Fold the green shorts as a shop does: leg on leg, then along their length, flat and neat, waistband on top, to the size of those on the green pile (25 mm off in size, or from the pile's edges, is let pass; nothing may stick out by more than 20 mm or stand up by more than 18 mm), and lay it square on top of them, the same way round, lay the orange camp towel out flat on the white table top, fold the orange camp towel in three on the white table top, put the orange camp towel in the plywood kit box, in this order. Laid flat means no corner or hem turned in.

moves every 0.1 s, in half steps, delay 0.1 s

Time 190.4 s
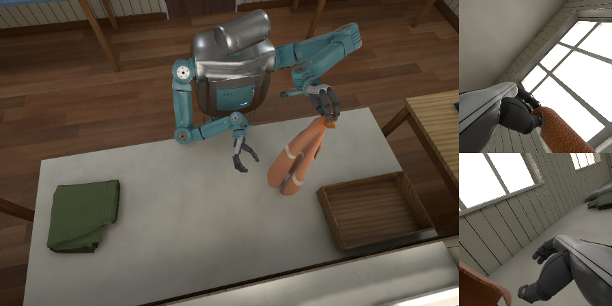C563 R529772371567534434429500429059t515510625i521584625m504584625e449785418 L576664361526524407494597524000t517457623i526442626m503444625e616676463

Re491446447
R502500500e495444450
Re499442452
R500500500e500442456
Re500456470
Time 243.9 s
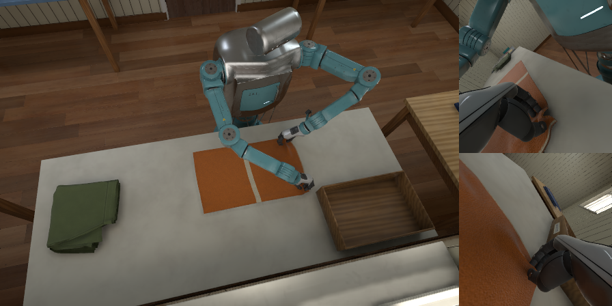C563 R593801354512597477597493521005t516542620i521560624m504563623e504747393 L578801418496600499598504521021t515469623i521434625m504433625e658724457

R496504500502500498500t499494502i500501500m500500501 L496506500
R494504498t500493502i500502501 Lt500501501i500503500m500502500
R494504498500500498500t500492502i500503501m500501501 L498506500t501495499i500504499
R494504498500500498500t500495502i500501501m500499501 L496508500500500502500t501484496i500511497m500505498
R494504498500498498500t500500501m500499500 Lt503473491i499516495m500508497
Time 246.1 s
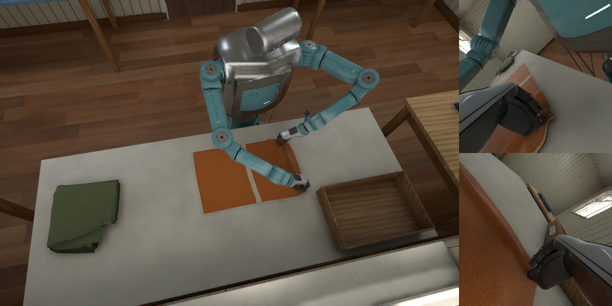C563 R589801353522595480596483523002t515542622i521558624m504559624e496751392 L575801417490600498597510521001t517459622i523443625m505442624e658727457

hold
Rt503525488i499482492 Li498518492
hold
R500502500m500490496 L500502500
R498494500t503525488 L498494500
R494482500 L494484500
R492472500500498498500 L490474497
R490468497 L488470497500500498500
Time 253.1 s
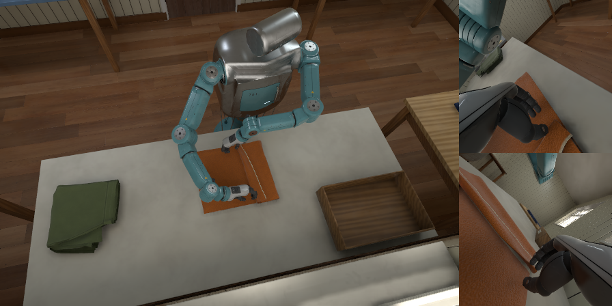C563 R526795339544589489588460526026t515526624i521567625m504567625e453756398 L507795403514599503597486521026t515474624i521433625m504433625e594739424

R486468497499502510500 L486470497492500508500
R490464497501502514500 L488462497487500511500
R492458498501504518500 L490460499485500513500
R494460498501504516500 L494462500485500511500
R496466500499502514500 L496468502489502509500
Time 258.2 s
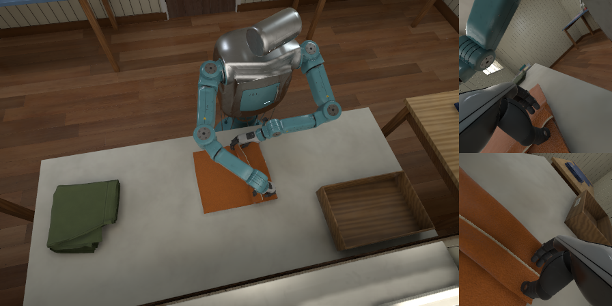C563 R542797344474596489594528518042t515518624i521575625m504576625e478740387 L517797407470595493593531520041t515481624i521425625m504424625e623756434

R512500501 L512500505
R508498500t501502500i500499500 L508498502t500501500m500501500
R504494500t501506500i500496500m500498500 L506494500
R502488500t500501500i499500500m501500500 L502488500t501500500
R502482502t501509499i500494499m500496499 L502482500t501492499i500505499m500503499
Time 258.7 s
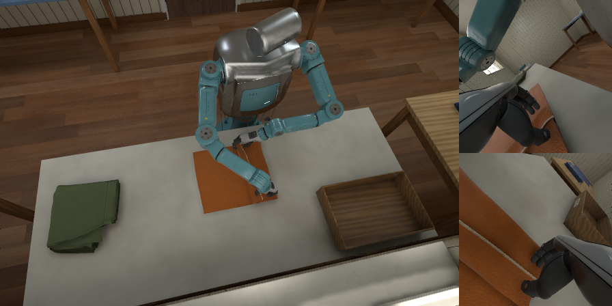C563 R544796345474596489594528518038t515521624i521573625m504575625e480740387 L519796408470595493593531520042t515482624i521425625m504425625e625756435

R504480502t500500501i500499500m500498500 L502480500500500498500t500499500i500502500m500502500e502480494
R504484500500500498500t500503500i500498500m500499500 L504484500t500499500i500500501m500501500
R504492500502498492500t500510498i500494499m500496499 L504492500502500496500t500493500i500504500m500503500
R502498500503498488500t500502500i500497500m500496500 L504498500502500492500t500500501i500501500m500502500
R500500500503500486500t500502501i500497501 L502498498503500488500t500497501i500506500m500505500
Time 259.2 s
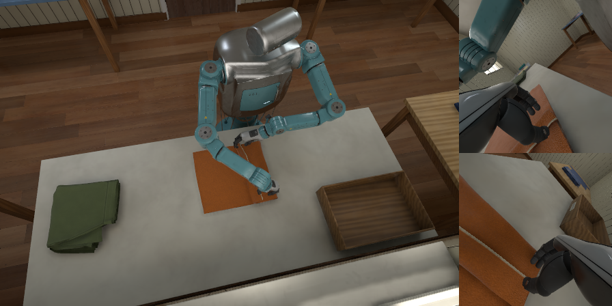C563 R545793345478597490595524519026t516529623i521568624m504571624e480738387 L520793408472596494594529520032t515476624i521429625m504428625e626752434

R502500500503500484500i500498501m500497501 L504500500503500486500t500497500m500505500
R502502502505500484500t500502500i500496500m500496500 L506502498503500488500t500495500i500505500m500505500
R504504502505498484500t500503500i500495500m500496500 L506502498503500488500t500495500i500505500m500505500
R504504500503498484500t500505500i500495500m500495500 L506504498503500488500t500496500i500505500m500505500
R502506500503500484500i500496500m500496500 L506506498503500488500t500496500i500505500m500505500
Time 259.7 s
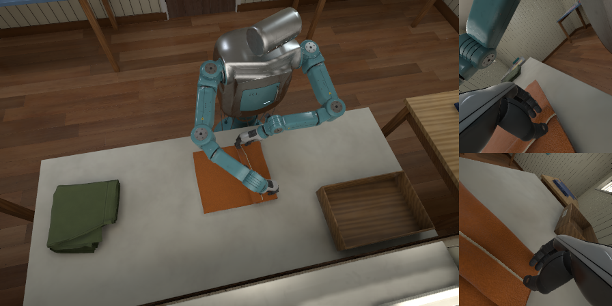C563 R547793345491599493597510521020t515530624i521564625m504565625e476742388 L522793408483598496596518521021t516471625i521435625m504435625e623748432

R502504500503500488500t500504500i500496500m500496500 L504504498502500492500t500496500i500504500m500504500
R502504502502500492500t500502499m500499500 L504504498502500494500t500493498i500505498m500502499
R502502500500500494500t501511497i500493498m500497499 L502502498500500496500t499498500i500501500m500501500
Rt500501500i500499500m500500501 Lt500495498i500504499m500502499
Rt500507498i500495498m500498499 L500500500t501488496i500508498m500504499
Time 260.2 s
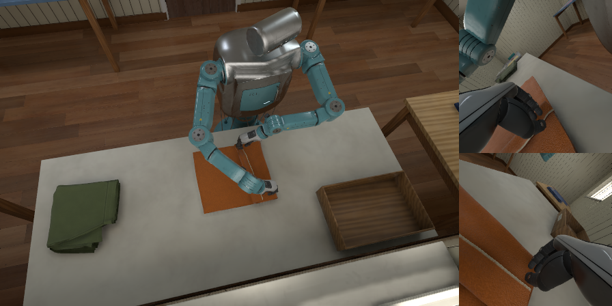C563 R547794345500600494598501521005t516538623i521556625m504561625e473744389 L523794407489599498597511521010t515465624i521441625m504440625e622746430

Rt499495502i500503501m500499501 Lt500499500i500501500m501500500
Rt499496501 Lt500496499i500502499m500501500
R500502500 Lt499507503i500494502m500498501
R496506500 L500506500
R492512500 L498512500
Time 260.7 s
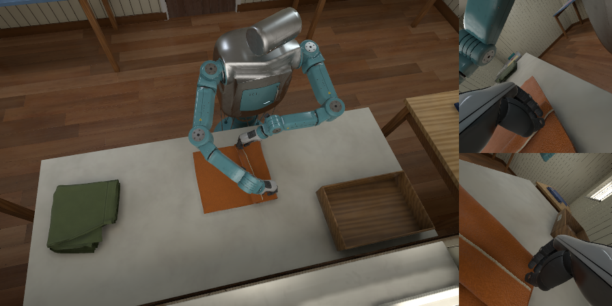C563 R547794345500600494598501521009t515534624i521559625m504560626e473745389 L523794407489599498597511521005t515462623i521443625m504441625e622746430

R490516497 L498516500
R488516497 L498516500t500501500
R488516497 L498518500500500498500
R488518497500500498500 L498518500
R488518497 L498516500
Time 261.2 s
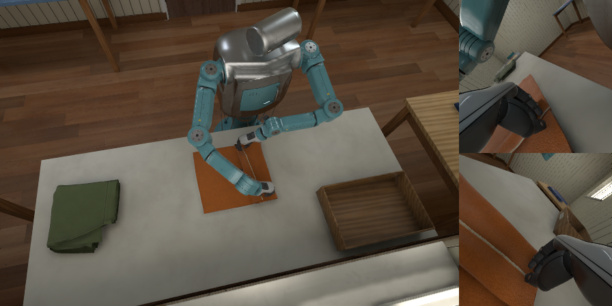C563 R545798345500600494598501521010t515534624i521559625m504560626e472746389 L523799407490599498597510521010t515466624i521440626m504440625e621748431

R490514497t500497500i500503500m500502500 L498514500t500503500i500498500m500497501
R490510497m500503500 L496512500500500498500i500497500
R490510497502500500500t500494501i500503500 L496510498502500496500t500503500i500496500m500496501
R490508497t501490501i500505500m500505499 L494508498502500494500t501505500i501493500m500493501
R490508497t501489502 L494508498t501505500
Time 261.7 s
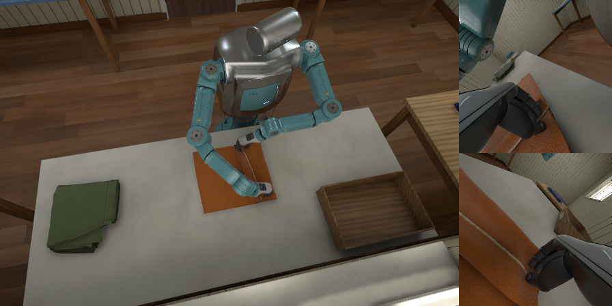C563 R543800345502600495598499521011t515536623i521562625m504562625e471748390 L522800407491600498597509521012t515468624i521441624m504440624e620749430

R490508497500500500500t501484502i500508500m500507500 L494508498502500496500t501508500i501490501m500490501
R490508497 L494508500502500496500t500508500i500490501m500490501
R488508497t500481501i500510500m500509500 L492508500500500496500t500510501i500488502m500488502
R488508497t500483501 L492508498500500496500t500511501i500488502m500489502
R490508497t500480501i500510500m500509500 L494508498502500496500t501512501i500488501m500489501
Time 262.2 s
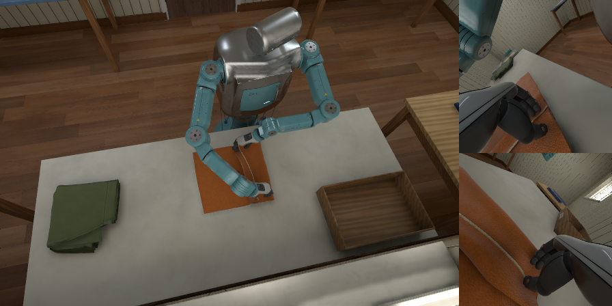C563 R541800344502600495598499521030t515526624i521571625m504571625e469748390 L521800407494600498598506521027t515473623i521432625m504431624e617748429

R490510497t500482500i500509500m500508500 L494508498502500496500t501513501i500487501m500489501
R488510497t501483500i500509500m501507500 L494508498t501512500i500488500m500490501
R488510497t501483499i500509500m501507500 L494508500t500513500i500487500m500490501
R488508497502500498500t501484500m500506501 L494508500t500513500i500488500
R490508497t500488500m500505501 L494508498500500496500t500512500i500488500m500492501
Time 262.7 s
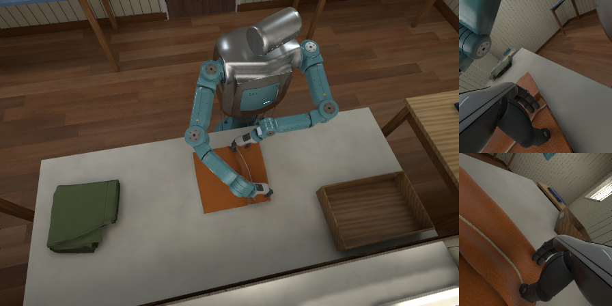C563 R540800344502600495598499521052t516513623i521580625m505580624e468748390 L519800407495600499598505521046t515483623i521423625m504421625e615747429

R488510497t500497501i500500501m499501501 L494508498i500489500
R488510497t500501501i500497501m500500501 L494508498t500507501i500494500m500492501
R490510497t500499501i500498500 L496508498t500499501i500501501m500499501
R490510497t500495501i500502500m500502500 L496508498502500498500t500490500i500509500m500505500
R490510497t499492501i500507500m500505500 L496508498t501482498i500513500m500508499
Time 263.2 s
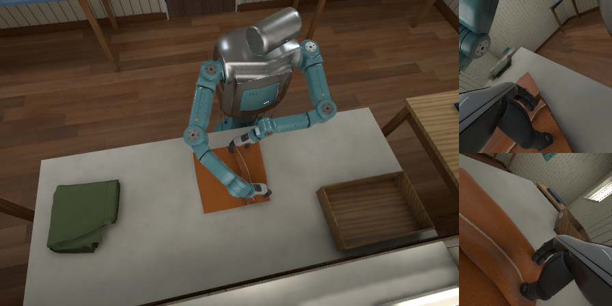C563 R538800344503600495598498521049t516516624i521579625m504581625e467748390 L518800406497600499598503521059t515489624i521414625m504417625e613747428

R490510497t499494500i500503500m500501500 L494508498500500498500t501479498i500513499m500508499
R488510497t499487500i500508500m500506500 Lt501489499i500506500m500503500
R488510497t499489500i501503500m500501500 L496506498t500504501i500499500m500498501
R488510497t500482500i501509500m500508500 L494506498t499519502i500489501m500490501
R490512497t500485500i501504500m500503500 L494506498t499512501i500497500m500498501
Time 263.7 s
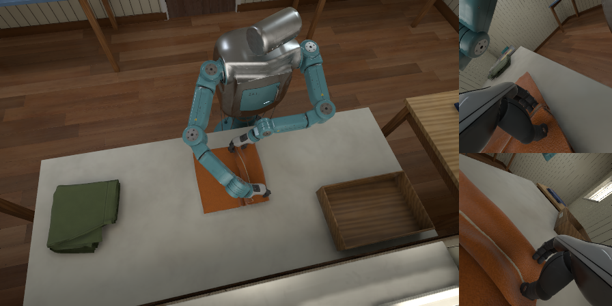C563 R536800343503600495598498521053t515516624i521584625m504584625e466748391 L517800406498600499598502521035t516475623i521425625m504424624e611747427

R490512497t500479499i500510499m500508500 L496506498502500498500t500516501i500493500m500493501
R490512497t500478498i500512499m499511500 L496508498t500518500i500490500m500489501
R490510497t501478497i500513499m499512500 Lt501518499i501488500m499487500
Rt501484497i500505500m500504500 Lt501515499i501490500m499488500
Rt501492498i500497501m500498500 Lt501511499m500495500
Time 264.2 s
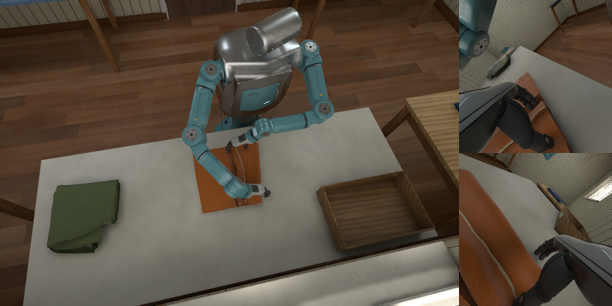C563 R535800343503600495598499521093t515491623i522600625m504598625e466748391 L515800406498600500598502521071t514496624i521410625m504410625e609747427

Rt500497499i500495501m501496500 Lt501503500i500501500m501500500
Rt499501500i500496500 Lt502486501i499510501m500506500
Rt499504501 L502506500500500500500t503472499i499518500m500510499
Rt499506501m500499500 Lt503463497i499521499m500512499
Rt499508502 Lt503471496i500516498m500511499
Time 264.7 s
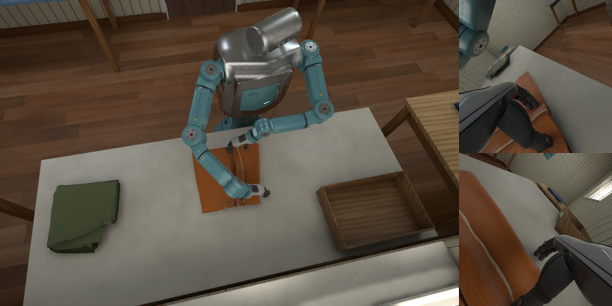C563 R535800343502600495598499521091t516489622i521594625m504595625e466748391 L516800406499600500598501521054t514486624i521420626m504414625e609747427

Rt499509501 Li500512498m500512499
Rt499509501 Lt501496499m500510500
Rt499510501 Lt500501501i500504500m500508500
Rt499508501 Lt500503501i500501500
Rt499507501 Lt500504502
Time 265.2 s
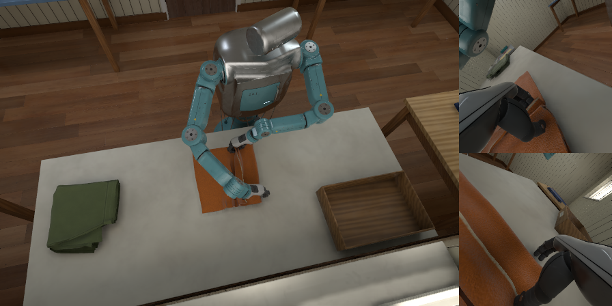C563 R534800343502600495598499521082t515497624i521595625m504594625e465748391 L515801406499600500598501521020t516466622i521434624m504429624e609747427

Lt500504502m500502501
Rt499507501 Lt499506502i500498501m500501501
Rt500507501 L502504500
R502506502502498496500t500507501 L504502500500500502500i500499501m500501500
R504504502502498492500t500507501 L506502498500500506500
R506502504503500490500 L508500498498500508500
R508500504503500490500 L508498498497500510500
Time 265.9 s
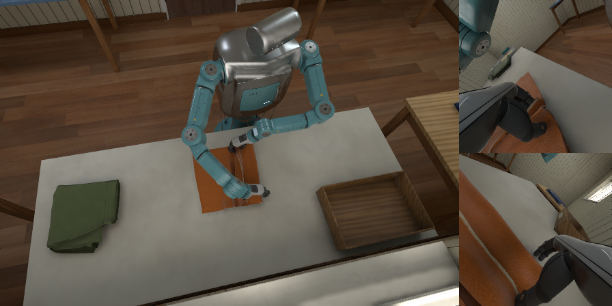C563 R535799343505600495598497521080t514499624i521595625m504594625e465748391 L516800406496600499598504521022t515469623i521432625m504432625e610747427

R510502505503498490500t501506501 L508498498497500510500
R514504505t502505501 L510500501499500510500e522504505
R516504505 L510502503500500506500
R520504505 L510502501
R522504505t502504501 L510502501
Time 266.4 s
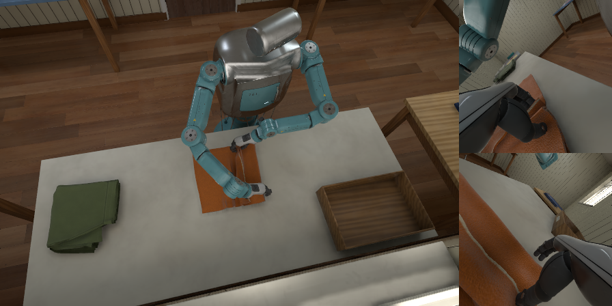C563 R537799344509600496597492522078t514501625i521595625m504594625e465749391 L518800406489599498597511521024t515471623i521433625m504432625e615749429

R524506505 L510502501
R526506505t502503500 L510502501t500503501
R528506508t502503500 L510502501
R530506508 L512502503
R532506508t502503500 L514502503
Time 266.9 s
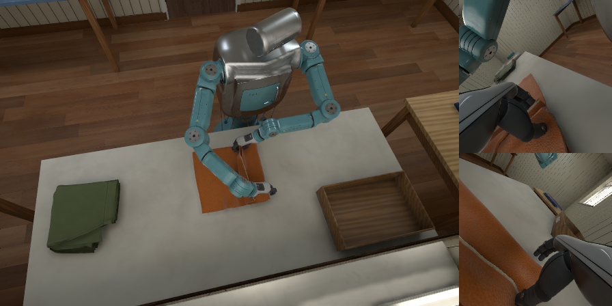C563 R543799345509600496597492522079t515500624i521595625m504594625e469749390 L520800406489599498597511521024t515471624i521433625m504432625e618749430

R534506508 L514502503
R534504508 L512502501
R530504506t502503501 L510502501
R522506505 L508502500
R514506503t501503501 L506502500
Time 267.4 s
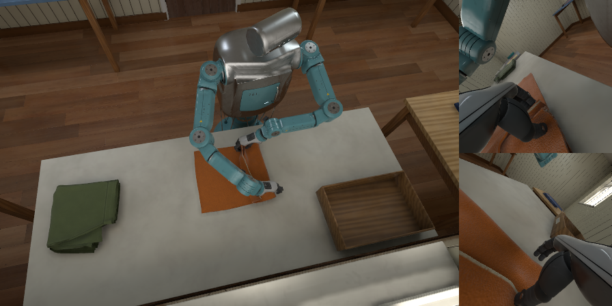C563 R551799347509600496597492522080t516499624i521595625m504594625e474749390 L523800407489599498597511521024t515471624i521433625m504432625e621749431

R510506503
L502502500
Lt500502500
hold
Rt500506500
R502504502 L500502500500500502500t500504501i500498500m500498500
R502502502 L500500500500500504500t500513502i500489501m500489501
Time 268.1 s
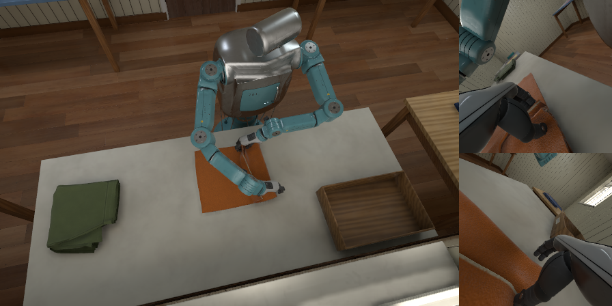C563 R552799347509600496597492522080t516499624i521595625m504594625e475749390 L523800407489599498597511521024t515471624i521432625m504432625e621749431

R502496500t500505501 L500500500498500506500t500523501i500479500m500480500
R502492500 L498498500498500508500t500525500i500478500m500479500
R502486500t499503501 L498498502497500510500t500523499
R500482500t499501500 L498498502497500512500t501519498
R500480500i500499500m500499500 L498498500497500514500t501515498
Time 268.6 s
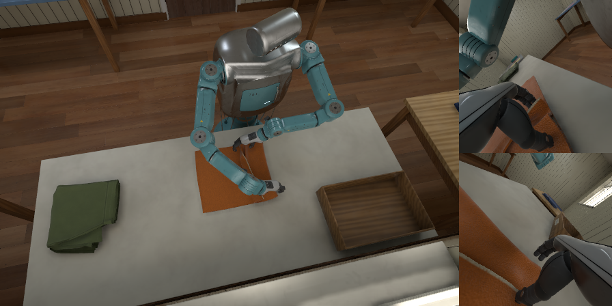C563 R552796347509600497597492522076t515504625i521595625m504594625e475749389 L523798407483598496596518521071t514495625i521408626m504409625e623750432

R500480500t500497499 L498496500499500510500
R500480502500500504500t500498499i500498500 L496496500500500506500
R498480504500502508500t500506500i500493501m500497500 L494494500
R496480508499502512500t500502500i500496500m500498500 L494492500t501501500
R493480512501500512500t500505500i500494500m500495500 L494490498t501499501
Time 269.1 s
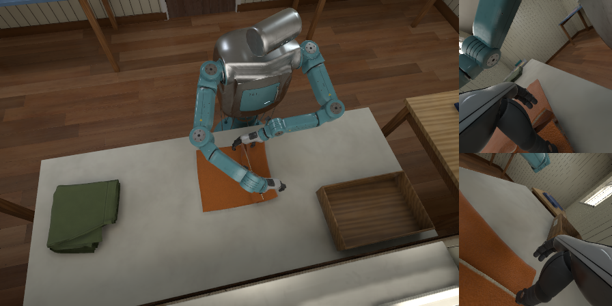C563 R552791348506600496598495521071t515505624i521590625m504592625e474745389 L522797407477597495595523521084t515506623i521408626m504408625e625752433

R491480514501500512500t500504500i500496500m500495500 L492490498t501496501
R487482517501500512500i500494500m500495500 L492490498t500494501
R485482521501500512500t500504500i500495500m500491500 L494490500t499494501
R483482525501500512500t500504500i500495500m500495500 L494490500
R483484525499500512500t500504500i500495500m500495500 L494490500
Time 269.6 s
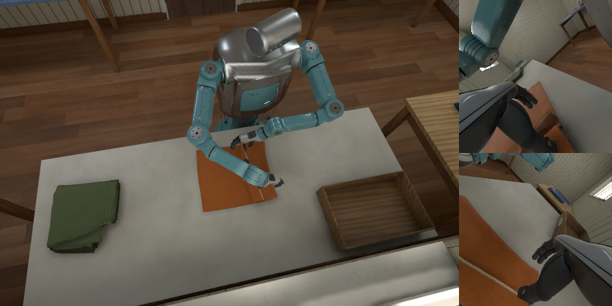C563 R548786352495600497598506521058t515510624i521583625m504583625e472741388 L520794407477597495595524520078t515501624i521408626m504408625e623751432

R483486521499500510500t500504500i500495500m500495500 L494490498t500499500
R487490517502500508500t500504500i500495500 L494492498
R491494514502500506500t500504500i500495500m500495500 L496494498
R496496508t500504500i500497500m500496500
R498498504500500502500t500504500
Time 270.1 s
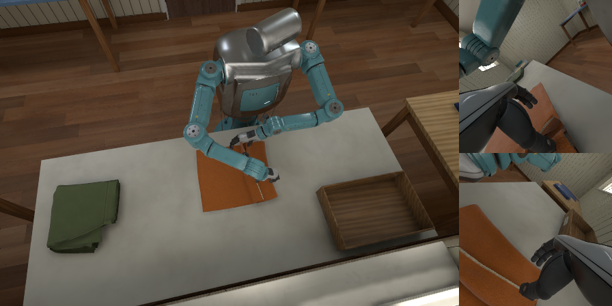C563 R545783357487599497597513521045t515516624i521575625m504577625e469738388 L519792406477597495595524521076t515499624i521408626m504408625e622750432

Rt500506499i500496499m500498499
Rt500501500i500499500m500499500
Rt500505500i500497500m500498500
Rt500499500i500502500m500500501 Lt500498500i500502500m500502500
Ri500502500 L500500502t500496500i500501500m500501500
Rt500498500 L500502502500500498500t500488501i500507501m500504500
L502502502500500496500t500496500i500503500m500504500
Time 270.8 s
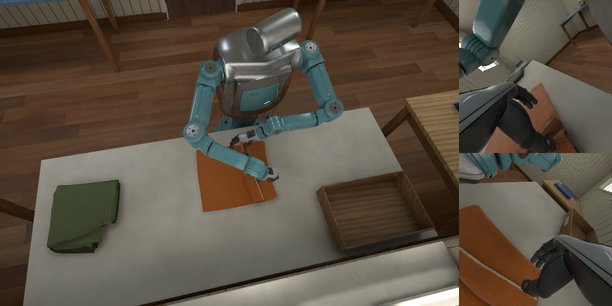C563 R544783357486599497597514521038t515520624i521573625m505574626e468738388 L519792406477597495595524521074t515497624i521409626m504409625e622750431

L502502500500500496500t500497500i500503500m500505500
L502502502502500496500t500500499i500501499m500504500
L502502502502500496500t500497500i500503500m500505500
L502502502500500496500t500497500i500503500m500504500
L502504502500500496500t500496500i500504500m500505500
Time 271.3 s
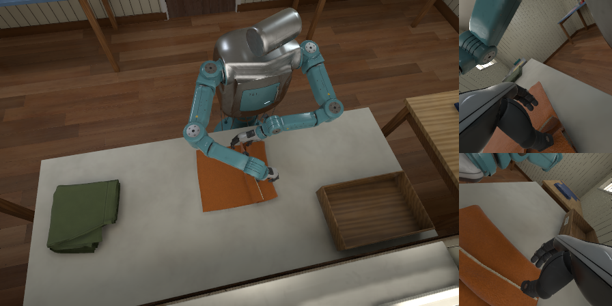C563 R545783357486599497597514521040t515519624i521574625m505574626e468738388 L519792407480598496596520521061t515491624i521414626m504415625e621749431

L502504502500500496500t500496500i500504500m500504500
L502502500502500496500t500496500i500504500m500505500
L502502500502500496500t500496500i500505500m500504500
L502502502500500496500t500496500i500505500m500505500
L502502502500500496500t500496500i500505500m500504500
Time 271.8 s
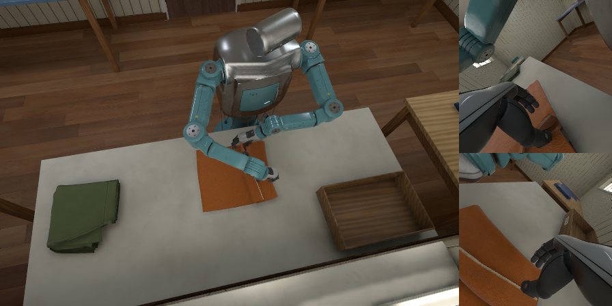C563 R545783357486599497597514521040t515519624i521574625m505574626e468738388 L520793407483599497596517521049t515485625i521420626m504422625e621748430

L502502502500500496500t500496500i500506500m500505500
L502504502t500496500i500506500m500504500
L502504502500500496500t500496500i500506500m500505500
L504504502502498496500t500496500i500505500
L504502502502498496500t500495500i500505500m500505500
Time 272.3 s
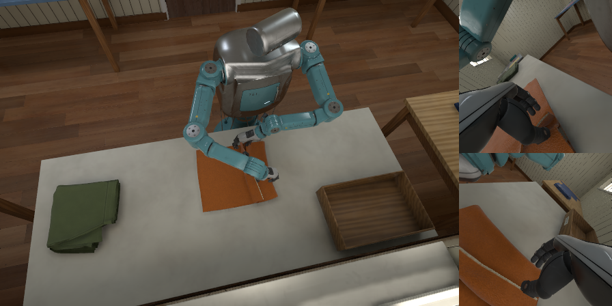C563 R545783357486599497597514521040t515519624i521574625m505574626e468738388 L520794408487599497597514521036t515480625i521429626m504429625e620747430

L504504504t500495500
L504504504500498496500t500495500i500505500m500505500
L504504502500498496500t500495500
L502504502500498496500t500495500i500505500m500505500
L502504502500498496500t500495500
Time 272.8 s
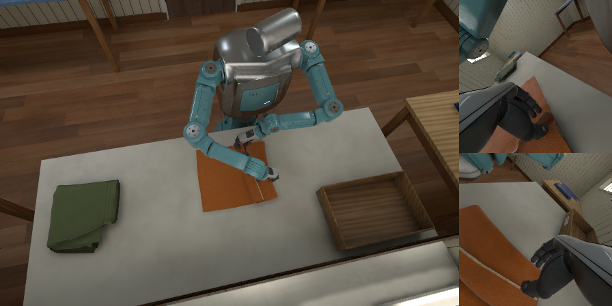C563 R545783357486599497597514521040t515519624i521574625m505574626e468738388 L522795408490599498597510523022t515473625i521436626m504436626e620747430

Lt500495499i500504499m500502499
L502502500502498498500t501486496i500511497m500505498
L502502500502498498500t500496500i500503500m500503500
L500500500500500498500t500494499i500504499m500502500
Lt501486494i500509496m500505498
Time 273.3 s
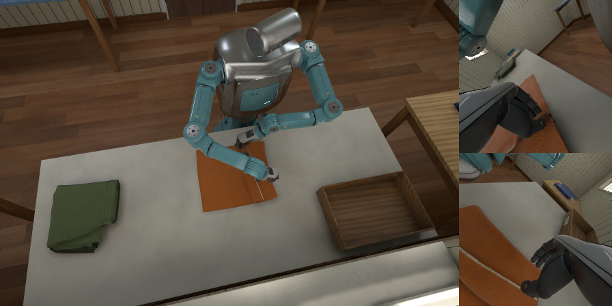C563 R545783357486599497597514521040t515519624i521574625m505574626e468738388 L522796409493600499597507525004t516462623i521445624m504442624e620746430

Lt503474488i499518492m500510496
Li499516493
Li499516493
Lt503476488i500517492m501506497
Li499518492
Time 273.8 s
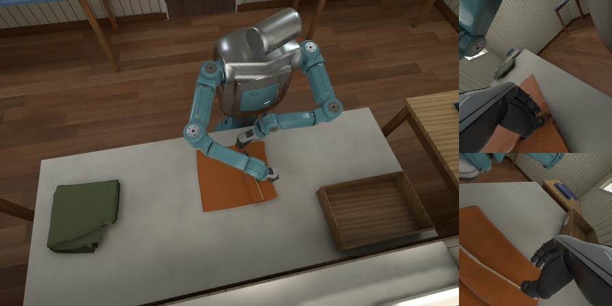C563 R545783357486599497597514521040t515519624i521574625m505574626e468738388 L522796409493600498597507524000t515459622i521445624m504447623e619746429

hold
Li493514494m500506497
Lt503477489
L498498500i497516492m500507497
L492494498
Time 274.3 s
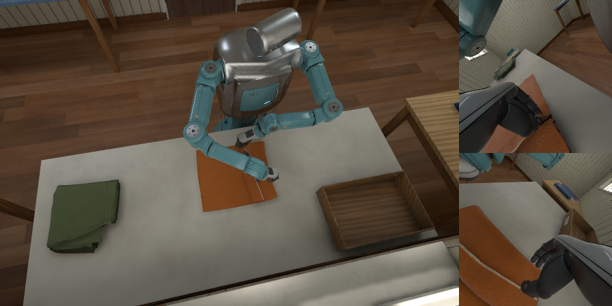C563 R545783357486599497597514521040t515519624i521574625m505574626e468738388 L522796409493600498597507524000t511457621i518448624m504446623e619746429

L486490497
L484486497i497515493
L482488497500500498500i496513494
L482492497500502496500
L484496497502502494500t507476489i497514493m501509497
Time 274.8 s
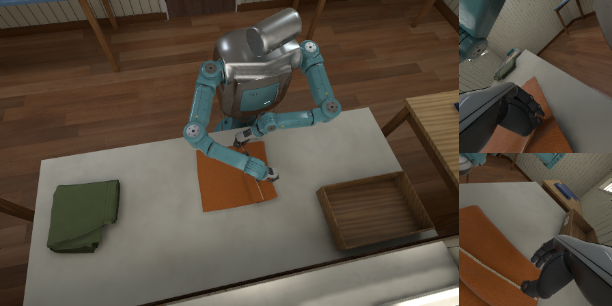C563 R545783357486599497597514521040t515519624i521574625m505574626e468738388 L519793408494600498597507524000t512457622i523450623m504446624e616745428

L486498497502504492500i495513494e474482491
L488498499i496514493m500509496
L490500499500502494500t508476488i500516492m500510495
L494500500500502496500m500511495
Lt508475488
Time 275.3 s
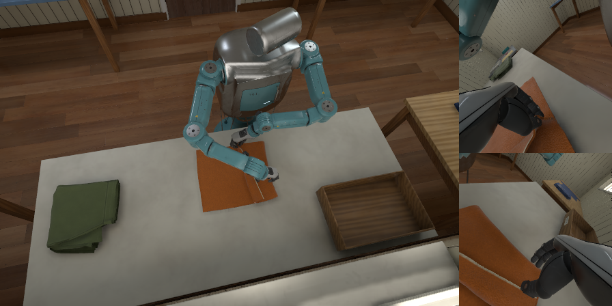C563 R544783357486599497597514521040t515519624i521574625m505574626e468737388 L516792408499600500598501522000t510457622i521450624m504445625e610742426

hold
hold
R502500506502498496500t500499500i500501500m500502499
R503500516502496492500t500497500i500503500m500503499 L500498500
R506500530503494490500m500503500 L502494500
R508502540505492488500t500497500 L504492500
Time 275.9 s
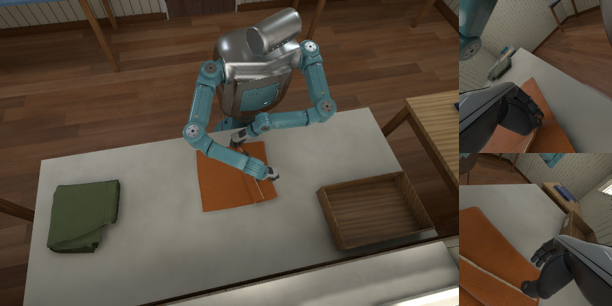C563 R545783359489599498597511522042t515519624i521575625m505575625e467738388 L515792408500600500598500521000t510457622i520450624m504445625e610741426

R509504547505490486500t500497500i500503500m500503500 L504492500
R507506548505490486500 L504490502
R505506548507490484500t500496500i500504500m500504500 L504490502
R503508548507490484500t500498500i500502500m500502500 L506490500
R501510548507488484500t500495500i500504500m500505500 L506492500
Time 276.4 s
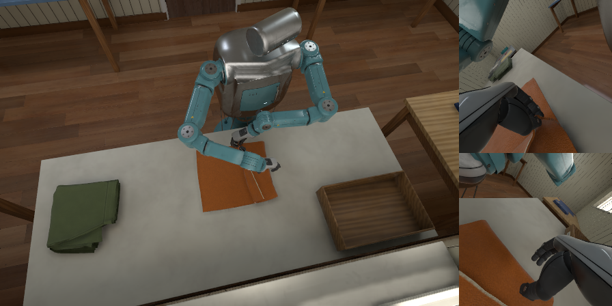C563 R548784371501600501595498531050t515514624i521580625m504580625e461743390 L516790408500600500598500521000t510457622i520450624m504445625e611740426

R501514550507488484500t500498500i500502500m500502500 L504492502
R499516548507490484500t500495500i500505500m500505500 L504490502
R499520548507490484500t500498500i500502500m500502500 L504490500
R498522544505490486500t501495500i500505500m500505500 L504490500
R496520542505492488500t501498500i500502500m500501500 L504492500
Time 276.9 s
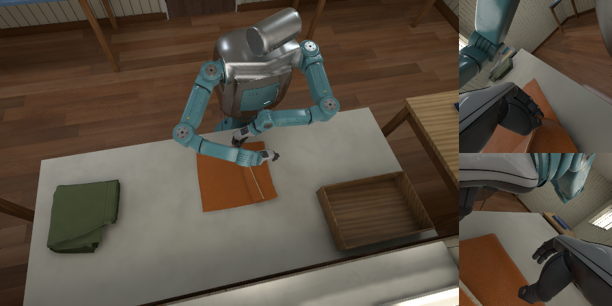C563 R548788384515599507590483539060t515509624i521585625m504585625e455749394 L518787408500600500598500521000t510457622i520450624m504445625e612739426

R496516532505492488500t500496500i500504500m500504500 L502494500
R499512520505494490500t500497500 L502496500
R498506508
R498502504500498498500
hold
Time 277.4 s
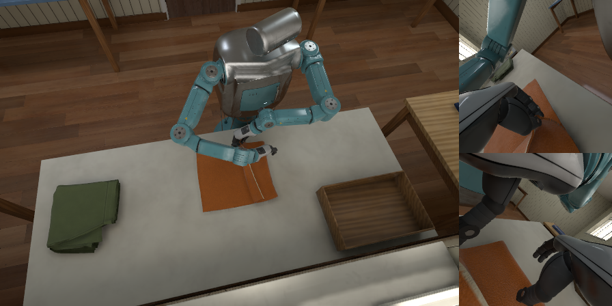C563 R548791391523597512586474544069t515505624i521589625m504589625e451754398 L518786408500600500598500521000t510457622i520450624m504445625e613738426

hold
hold
R498504500
R494506502498500502500
R486510501496498502500
R482512501494496502500
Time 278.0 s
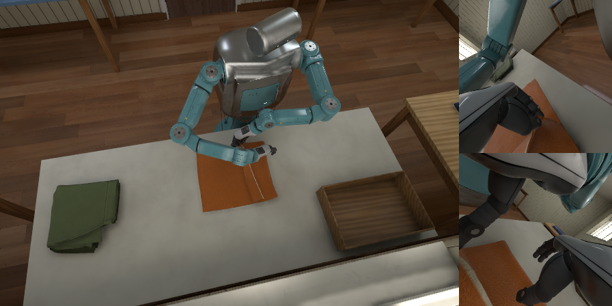C563 R547792392523597511586474544069t515505624i521589625m504589625e451754398 L518786408500600500598500521000t510457622i520450624m504445625e613738426

R480512501494496502500
R480512501494498502500
R478510499494498502500
R478508497492496502500
R476504493490496499500
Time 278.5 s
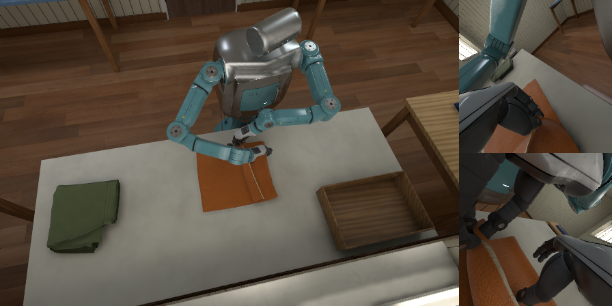C563 R542795391521597506585478548069t515505624i521589625m504589625e447754400 L518786408500600500598500521000t510457622i520450624m504445625e613738426

R476504493488496497500
R476504491486498497500
R481502489486498497500
R483502485488498497500
R487504483488500497500 L498502500
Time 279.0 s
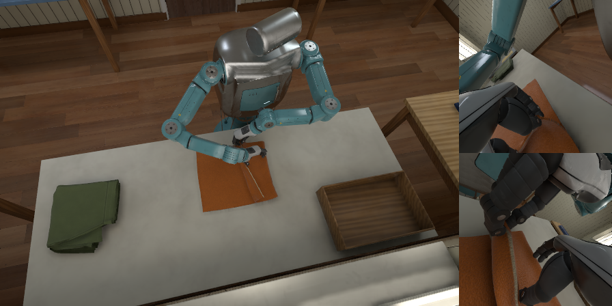C563 R536796389523597496583482553069t515505624i521589625m504589625e441752403 L518786408500600500598500521000t510457622i520450624m504445625e613738426

R489504479486502497500 L496504500
R491502473486504497500 L496506500
R496502470488504497500 L494506500
R498502466488506495500 L494506500
R502502466488506495500 L492508500
